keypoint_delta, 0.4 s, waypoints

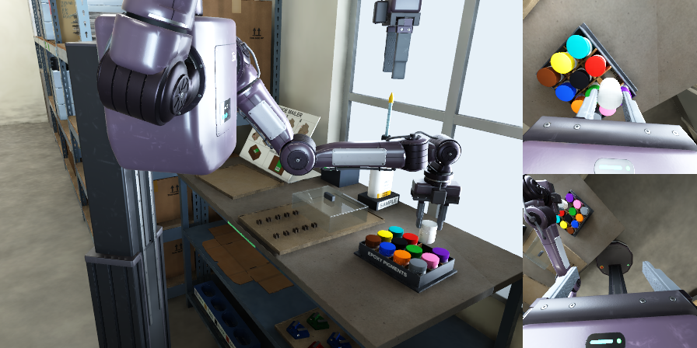R 242 67 744, 0 100 0, -16 0 -99, 110. L 457 488 948, 0 100 0, 98 0 -19, 41. Base. Camera 608, 1 35 94, 100 -1 0

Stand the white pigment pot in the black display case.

R501500500499500499500500499 L501534502490501502509501498 B500500500
